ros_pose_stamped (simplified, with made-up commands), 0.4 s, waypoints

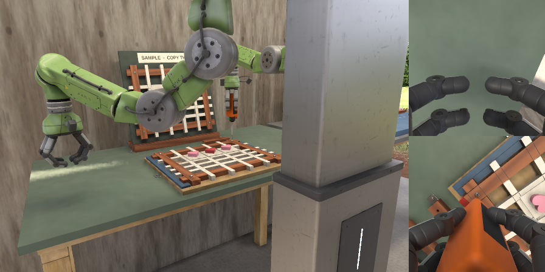R 589 -231 1036, 0 0 -100, -79 61 0, 19, tips 19 -18 145, 18 18 145, -18 18 145, -18 -18 145. L 371 485 966, 0 0 -100, -21 98 0, 14, tips 19 15 131, 18 -15 131, -18 -15 131, -18 15 130. Base. Camera -432 502 1210, 85 -48 -24, -50 -87 -3
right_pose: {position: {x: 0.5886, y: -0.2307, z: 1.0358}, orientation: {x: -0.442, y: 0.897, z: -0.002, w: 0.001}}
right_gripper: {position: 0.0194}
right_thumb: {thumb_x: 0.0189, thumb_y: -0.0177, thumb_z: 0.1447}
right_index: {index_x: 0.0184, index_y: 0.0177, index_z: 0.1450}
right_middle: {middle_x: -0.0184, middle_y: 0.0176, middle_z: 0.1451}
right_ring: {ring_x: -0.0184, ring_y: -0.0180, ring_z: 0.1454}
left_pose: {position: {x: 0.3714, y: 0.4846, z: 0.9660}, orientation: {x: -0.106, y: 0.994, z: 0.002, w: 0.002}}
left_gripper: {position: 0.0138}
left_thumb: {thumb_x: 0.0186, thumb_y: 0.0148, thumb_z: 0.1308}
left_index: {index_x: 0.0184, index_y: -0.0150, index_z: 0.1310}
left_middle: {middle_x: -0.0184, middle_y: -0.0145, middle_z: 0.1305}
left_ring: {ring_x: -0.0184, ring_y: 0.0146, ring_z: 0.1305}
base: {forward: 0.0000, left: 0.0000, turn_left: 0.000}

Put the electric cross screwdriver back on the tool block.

right_pose: {position: {x: 0.5887, y: -0.2305, z: 1.0408}, orientation: {x: -0.441, y: 0.898, z: -0.002, w: 0.001}}
right_gripper: {position: 0.0048}
right_thumb: {thumb_x: 0.0184, thumb_y: 0.0049, thumb_z: 0.1338}
right_index: {index_x: 0.0194, index_y: -0.0146, index_z: 0.1277}
right_middle: {middle_x: -0.0174, middle_y: -0.0144, middle_z: 0.1279}
right_ring: {ring_x: -0.0174, ring_y: 0.0169, ring_z: 0.1263}
left_pose: {position: {x: 0.3709, y: 0.4848, z: 0.9654}, orientation: {x: -0.106, y: 0.994, z: 0.002, w: 0.002}}
left_gripper: {position: 0.0151}
left_index: {index_x: 0.0184, index_y: -0.0151, index_z: 0.1310}
left_middle: {middle_x: -0.0184, middle_y: -0.0147, middle_z: 0.1305}
left_ring: {ring_x: -0.0184, ring_y: 0.0147, ring_z: 0.1304}
base: {forward: 0.0004, left: 0.0007, turn_left: 0.000}
